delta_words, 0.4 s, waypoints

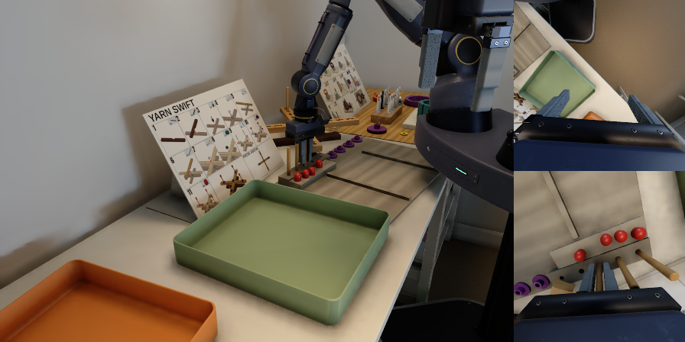R 128 483 1112, 1 100 -1, -83 0 -55, 15. L 250 136 525, 0 100 0, 16 0 -99, 110. Base. Camera 540, -1 42 91, 100 3 0

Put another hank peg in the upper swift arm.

R up 5 close 14 L right 0 tipaway 0 B500500500
